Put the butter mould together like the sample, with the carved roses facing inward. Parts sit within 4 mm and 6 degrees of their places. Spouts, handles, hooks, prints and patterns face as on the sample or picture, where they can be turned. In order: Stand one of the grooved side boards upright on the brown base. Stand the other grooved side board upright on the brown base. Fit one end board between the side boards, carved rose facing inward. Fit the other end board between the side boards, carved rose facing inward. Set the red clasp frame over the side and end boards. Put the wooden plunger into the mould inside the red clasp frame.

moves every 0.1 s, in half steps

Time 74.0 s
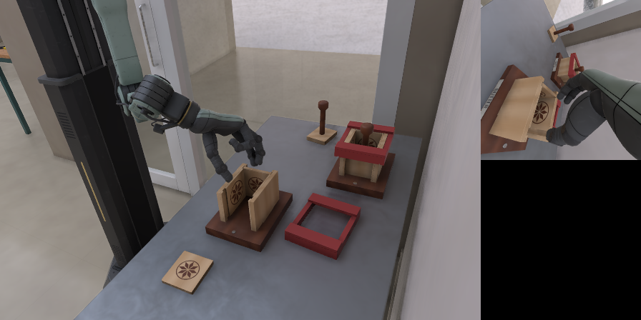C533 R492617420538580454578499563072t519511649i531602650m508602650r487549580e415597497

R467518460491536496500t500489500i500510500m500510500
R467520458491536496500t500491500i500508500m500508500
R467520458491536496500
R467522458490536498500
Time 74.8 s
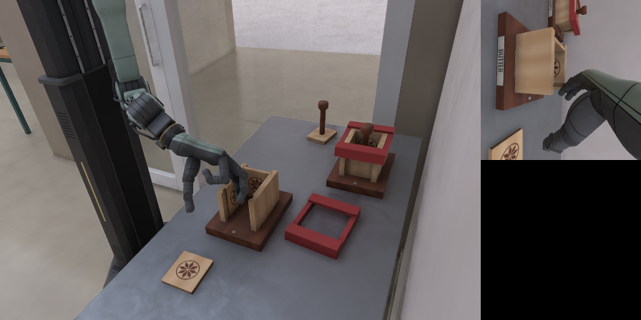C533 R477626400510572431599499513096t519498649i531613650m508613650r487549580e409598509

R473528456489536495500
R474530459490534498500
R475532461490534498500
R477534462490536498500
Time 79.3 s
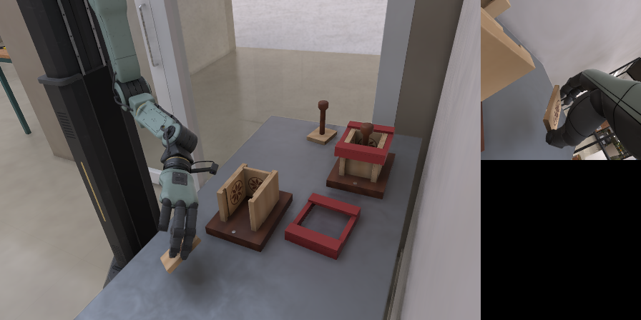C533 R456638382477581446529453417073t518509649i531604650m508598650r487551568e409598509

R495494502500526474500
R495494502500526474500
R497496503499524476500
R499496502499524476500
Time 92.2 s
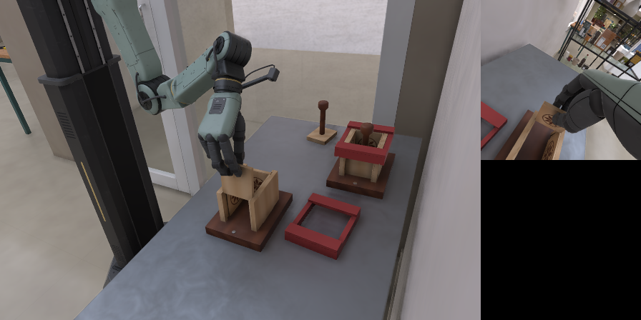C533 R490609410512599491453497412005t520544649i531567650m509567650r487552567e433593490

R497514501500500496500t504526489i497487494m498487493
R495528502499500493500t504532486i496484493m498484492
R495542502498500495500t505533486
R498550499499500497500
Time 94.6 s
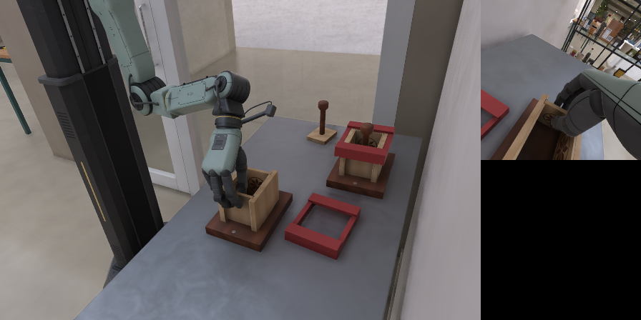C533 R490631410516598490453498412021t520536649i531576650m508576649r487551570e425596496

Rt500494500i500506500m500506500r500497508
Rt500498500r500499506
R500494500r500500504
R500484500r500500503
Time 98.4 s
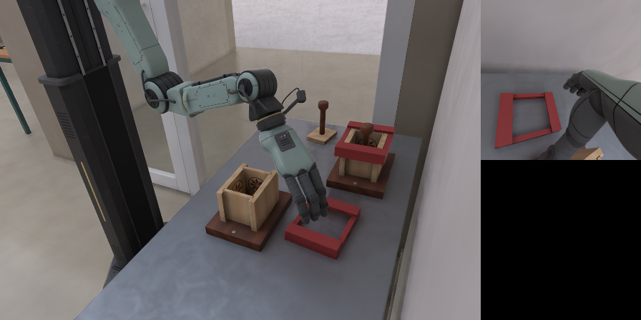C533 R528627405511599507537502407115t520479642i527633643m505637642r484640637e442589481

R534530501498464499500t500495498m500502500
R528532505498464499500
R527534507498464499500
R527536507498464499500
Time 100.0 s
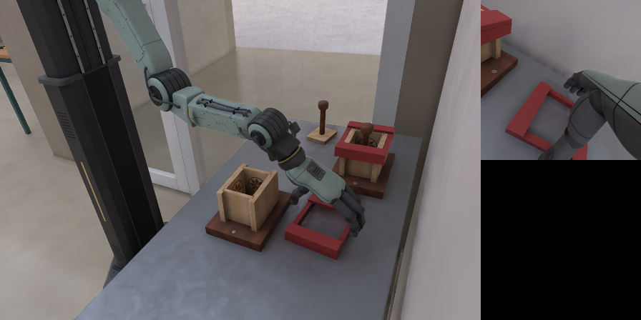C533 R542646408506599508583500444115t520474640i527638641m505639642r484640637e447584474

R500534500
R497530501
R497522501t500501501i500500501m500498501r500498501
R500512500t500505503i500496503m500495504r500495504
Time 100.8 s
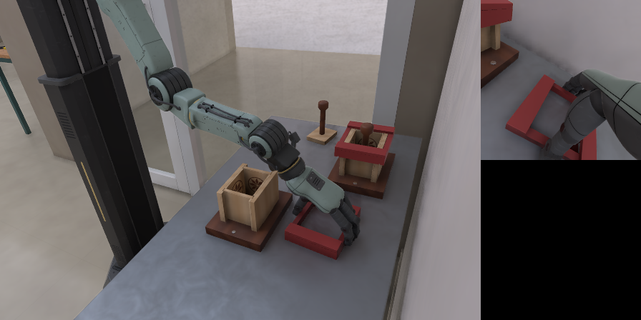C533 R542652408506599508583500444115t519480645i527630647m505628649r484628644e448584473

Rt500513503i500494501m500499499r500499500
Rt500528505i499487503m500497499
Rt500538505i499481504m500492500r500497501
Rm500490501
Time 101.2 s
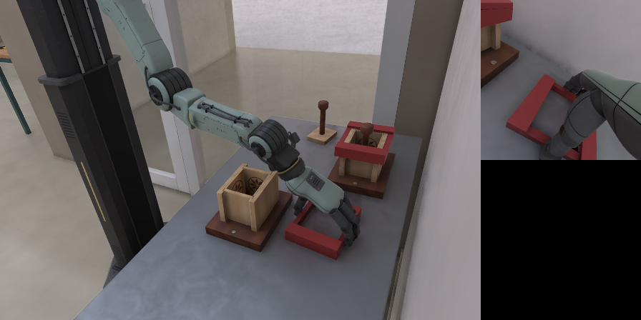C533 R542653408506599508583500444115t520485646i527630646m505630648r484630644e448584473

Ri500479506m500488502r500494502
R500498500
R500484500t499533504
R500462500
R493436501502498501500
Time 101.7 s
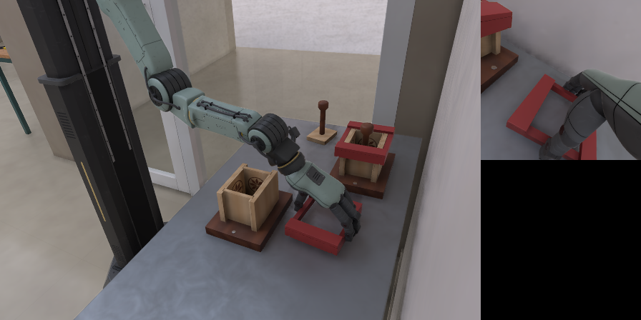C533 R542647408506599509583500444115t520486646i527631646m505630648r483630644e447584474

R482418501
R471406503503496503500
R460406507504496506500t498532504i500477505r501493502
R445416514503496503500
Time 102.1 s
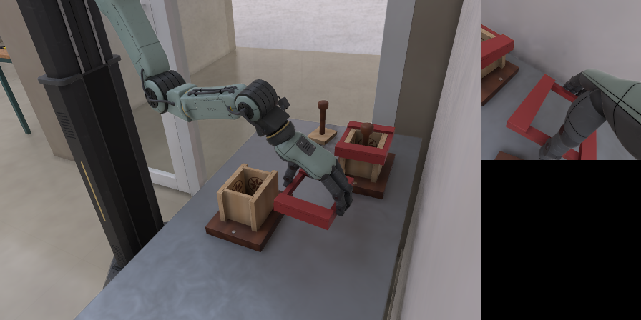C533 R534627409504599510584502446115t520485646i527630646m505629648r484629644e444586474

R429428520503494503500
R415448528502494501500
R405466532500494500500
R400480537501494498500t497533504i500479505m501488501
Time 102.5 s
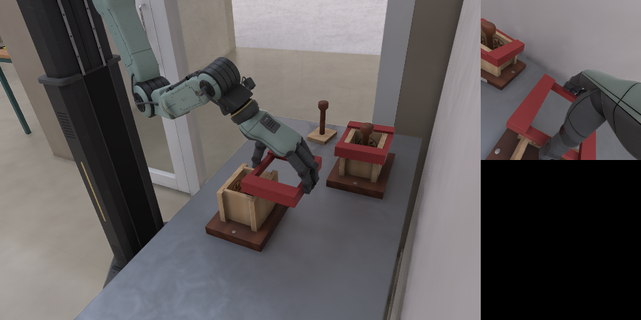C533 R518618415504599510586502449115t520485646i527630646m505629648r484629644e434591480

R403488536501494498500
R413500533500496500500
R428510529500496500500
R456522517
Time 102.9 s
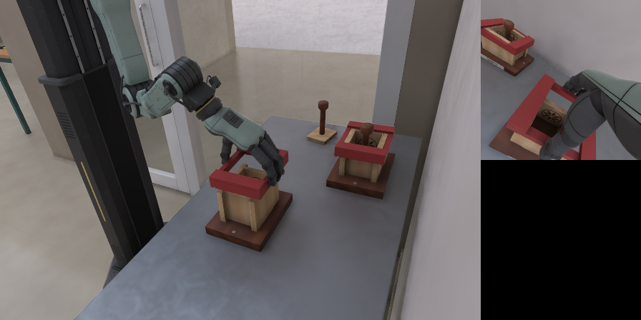C533 R498617423506599509588499453115t519485646i528630646m506629648r484629644e421596491

R485530505
R500524500
hold
hold
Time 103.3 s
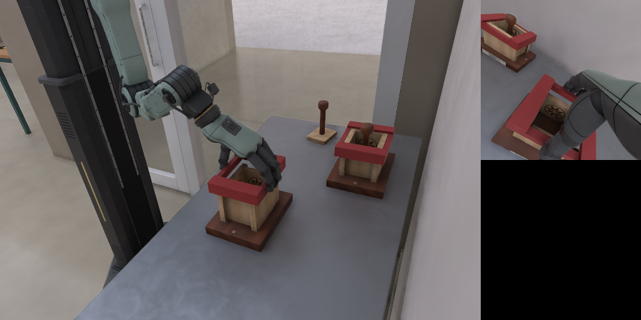C533 R497621423505599510588500453115t519485646i528630646m506629648r484629644e420596493

hold
hold
hold
R497506501
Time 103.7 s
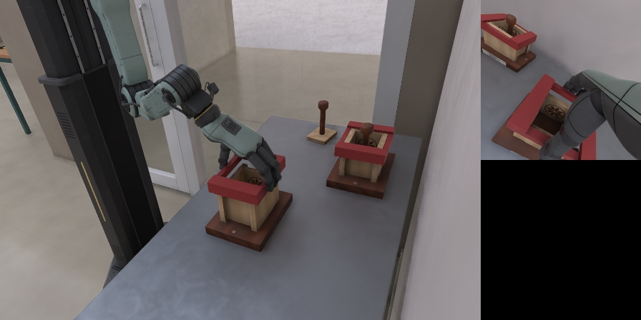C533 R497621423505599509588500453115t519485646i528630646m506629648r484629644e420596493

R496514500499500502500
R497516501
R499514502
R499518502
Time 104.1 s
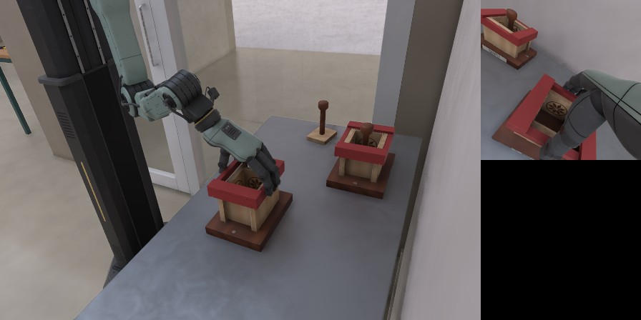C533 R497625423504599509588500453115t519485646i528630646m506629648r484630644e419596494

R500522500
R497528501
R497530503
R497528503
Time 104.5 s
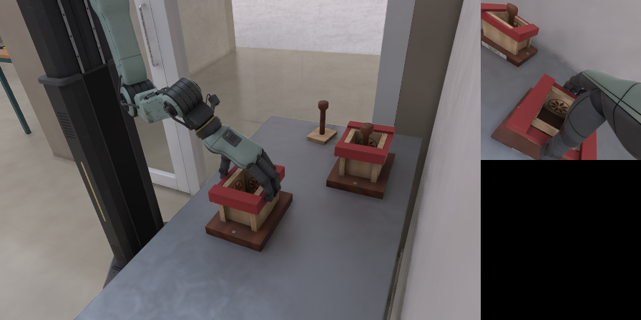C533 R497629423505599509588500453115t519485646i528630646m506629648r484630644e418597495

R497528503
Rt501535504m500489502r500494502
R497528501
hold
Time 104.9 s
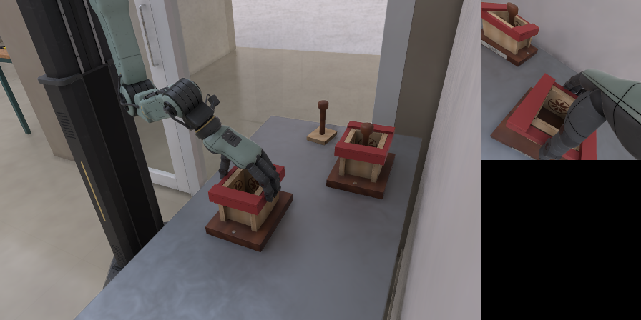C533 R496629423505600508588500453115t521485646i528631646m506630648r484630644e418596495

hold
R499518502t500526504i499484504m499491501r500495501
R500510500t500508502i500495502m500497501r500498500
R501508498t500499500i501500500m501500500r500501500
Ri500501500m500501500r500501500
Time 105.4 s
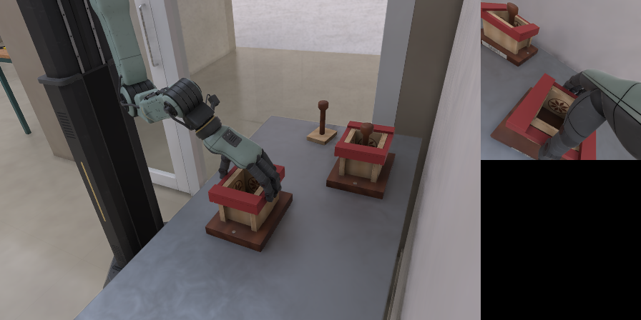C533 R496629423504600509588500453115t521483646i529632646m506630648r484630644e418597495

Rt499501500i500501499m500501499
Rt500501500m500501499r500501499
Rt500499499i500502498m500503498r500503498
Rt497493495i499507495m500506496r500508494
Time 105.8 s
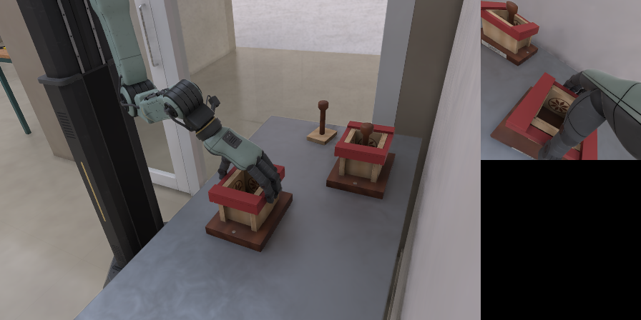C533 R496630423504599509588501453115t521482645i529633644m506632646r484632643e418597495

Rt499490493i499508494m499507495r500508494
Rt498493496i499504497
R500498500t500498498i499500500
R500486500
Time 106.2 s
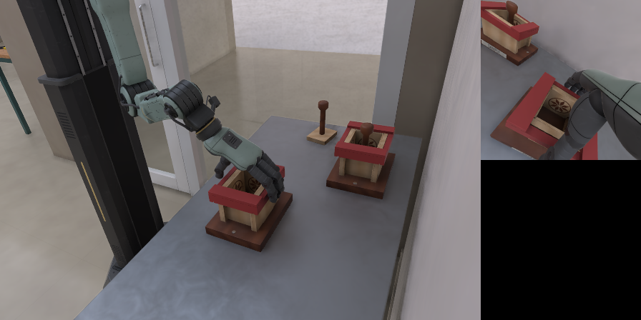C533 R496630423504599509588501453115t519473640i527640640m505639641r484640637e418597495

R500472500t501500500i500499501
R500460500
R500452500
R500458500
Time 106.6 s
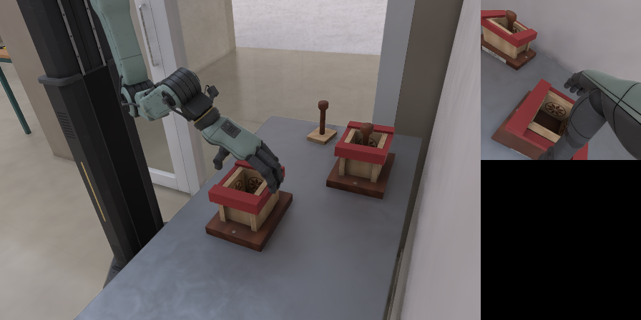C533 R496623423504599509588500453115t520474640i527639641m505639641r484640637e419596493

R500470500
R500484500
hold
hold
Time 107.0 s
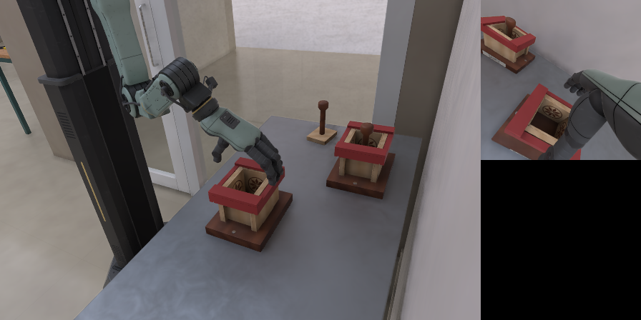C533 R496618423504599509588501453115t520474640i527639641m505639641r484640637e420596492

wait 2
Rt500503502i501496503m500498502r499489503
Rt500508505i502489507m501493504r499450501
Rt501511507i503488507m502489507r501417473
Rt502512506i502490505m503489506r503430449
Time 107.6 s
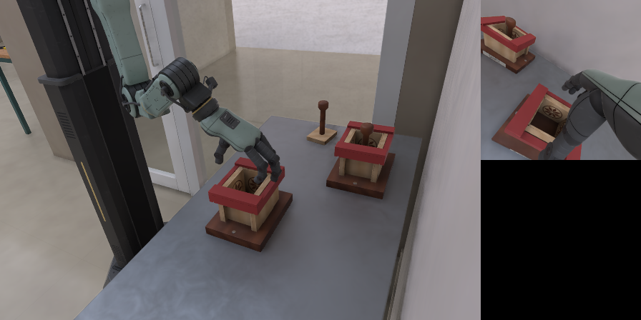C533 R496618423504599509588501453115t520480645i529630647m506633646r484584634e420596492

Rt500507503m502493504r503464450
Ri501499501
Rt499500500
Rr500500494
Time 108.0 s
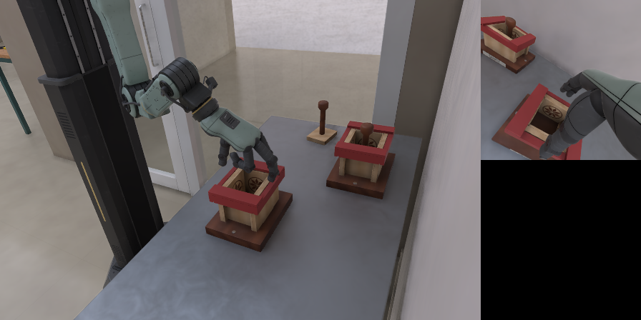C533 R496618423504599509588501453115t520487648i531626649m508626650r487548585e420596492

R501500503i500499500
R508498512498498499500
R518496525496496498500t499505501i500497501m500498500r500500499
R529496545493494497500t499509501i500494501m500495500
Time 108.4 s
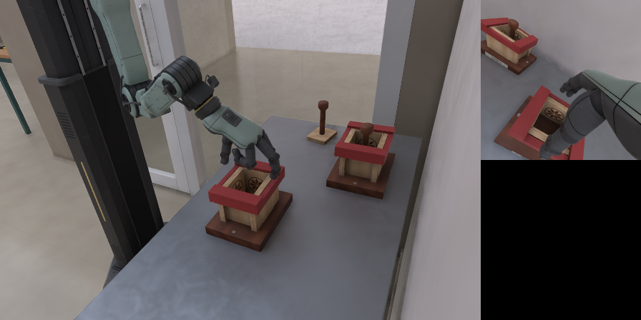C533 R498617425505600508589500454115t520489648i531624649m508625650r487548580e420596493

R541494564490492494500t500511501i500491501m500492500
R549494576488490493500t500511500i500490500m500490500
R552494584486488492500t500510500i500490499m500490500
R555496588486486492500t500510500i500490500m500490500
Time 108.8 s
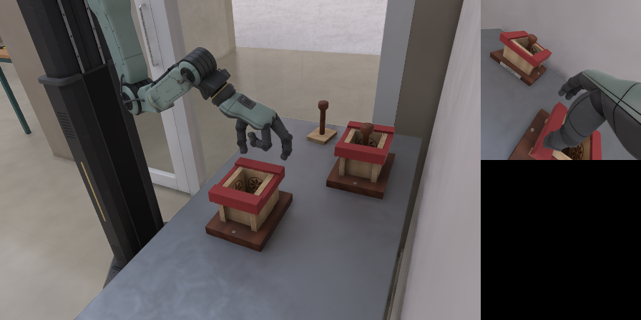C533 R509616441509600499592491461090t519503649i531611650m508614650r487548580e416597501

R555498586486486492500t500511500i500490500m500490500
R555498586486488492500t500511500i500490500m500489500
R555498586487488490500t500511500i500490500m500489500
R555498586487486490500t500508500i500490500m500489500
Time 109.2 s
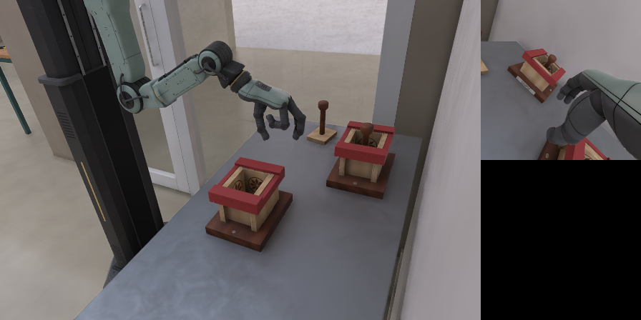C533 R520615457514599490594484470067t519515649i531599650m508602650r487548580e413598506

R554498585487486490500t500502500i500495500m500495500
R554500585487488490500t500501500i500496500m500495500
R555500586486488492500m500499500
R555500586486486492500t501510499i499494499m500495499r500500497
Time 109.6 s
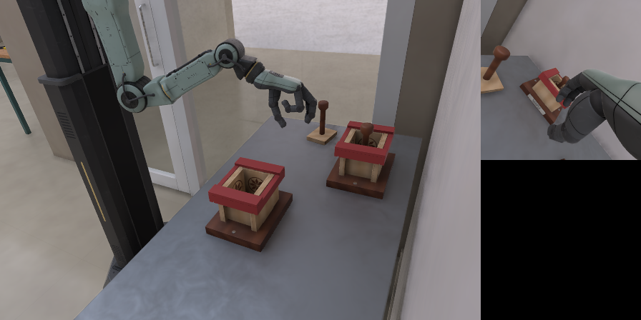C533 R534615478522595479595474483053t520520649i531591650m508593650r487548580e413598507

R555498586487486490500t500501500i500499500m500498500r500500499
R554500585487486490500t500499500i500501500
R554500585486486492500r500500501
R554500585486488492500r500500501
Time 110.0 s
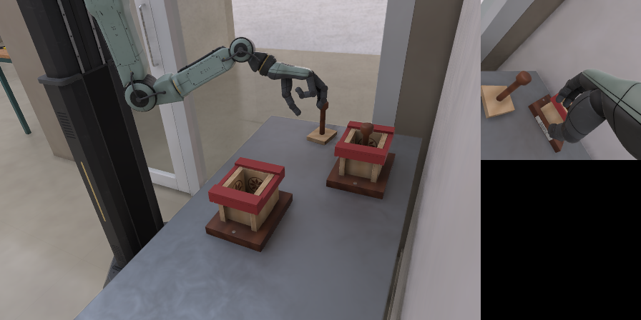C533 R546615497530591471594467497050t520522649i531590650m508591650r487548579e418597508

R556498584486488492500
R552500578488488493500
R545500570490488494500
R534498553492490494500
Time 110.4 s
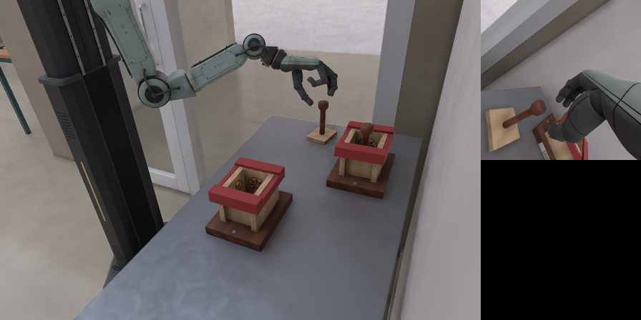C533 R558614514538586464592463508050t520521649i531591650m508591650r487548580e427596511

R522498535495494496500
R510500517499496497500
hold
hold
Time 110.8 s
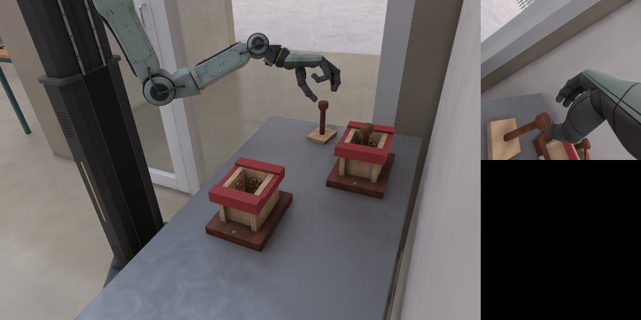C533 R561614519540584464591461512050t520521649i531591650m508591650r487548580e429596513

R500500500500500500500
R500500500
hold
R501512498500498500500
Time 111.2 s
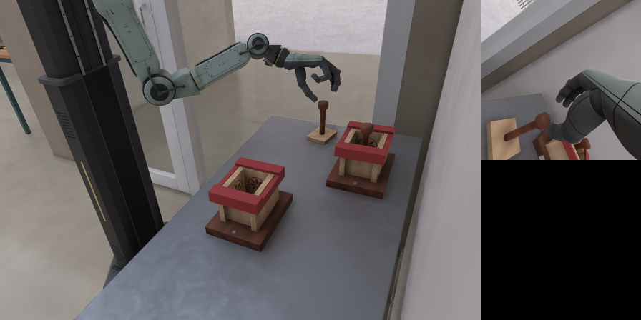C533 R561614519540584464591461512050t520521649i531591650m508591650r487548580e429596513

R499526497500496500500
R498534499500496500500
R498536499
R498534499
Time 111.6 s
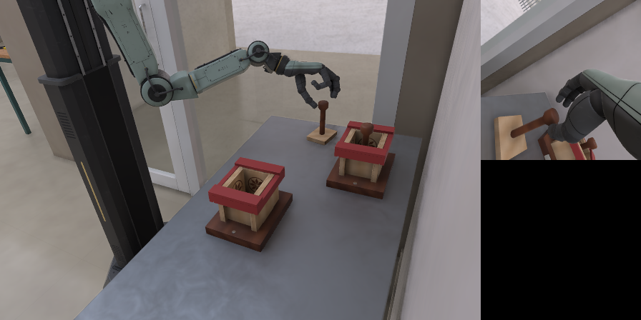C533 R561621519541584464591461514050t520521649i531591650m508591650r487548580e427596512

R500528500t500501500i500499500m500499500
R500518500t500505500i500496500m500496500
R500508500i500495500m500495500
Rt500505500i500495500m500495500
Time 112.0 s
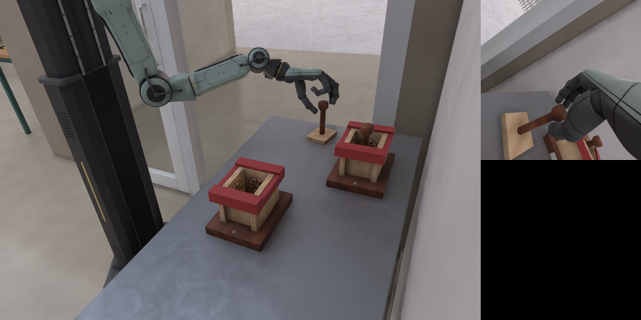C533 R561625519541584464591461514043t520525649i531587650m508587650r487548580e427596512

Rt500504500i500495500m500495500
Rt500504500i500495500m500495500
Rt500504500i500495500m500495500
Rt500504500i500495500m500495500
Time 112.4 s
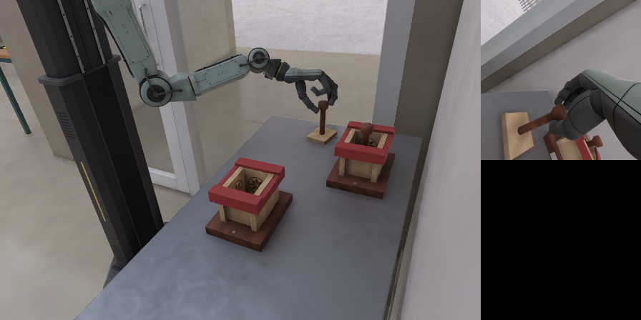C533 R561625519541584464591461514033t520529649i531581650m508581650r487548580e427596512

Rt499501500i500495500m500495500
Rt499499500i500495500m500501500
Rt500506499i500499499m500498499
Rt501515497i499497499m500495498r500500497
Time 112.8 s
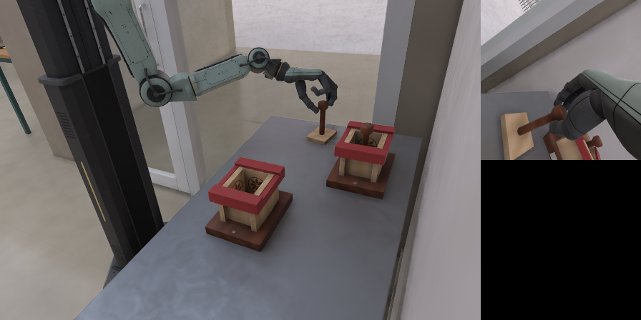C533 R561625519541584465591461514030t519529649i531577650m508580650r487548580e427596512

Rt502516496i499496498m500494498r500500496
hold
Rt501513497i499493498m500492498r500500497
R500496500r500500497
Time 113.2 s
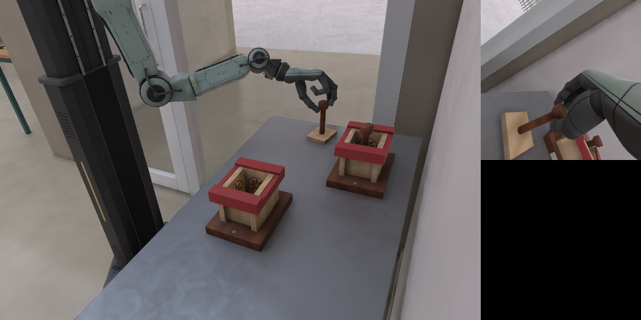C533 R561625519541584465591461514028t520532648i531578650m508579650r487548575e427596512

R500480500r500500497
R498462495r500501497
R484450476498498499500r500501497
R469448455498496499500t501515496r500501497
